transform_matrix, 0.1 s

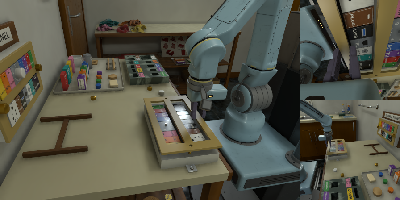R 342 129 63, 0 0 -100, 100 -1 0, 19. Camera 576 600 388, -17 -86 -48, -98 19 2
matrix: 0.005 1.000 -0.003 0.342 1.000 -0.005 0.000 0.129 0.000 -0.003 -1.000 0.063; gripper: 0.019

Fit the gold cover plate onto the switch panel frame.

matrix: 0.005 1.000 -0.003 0.342 1.000 -0.005 0.000 0.129 0.000 -0.003 -1.000 0.064; gripper: 0.009
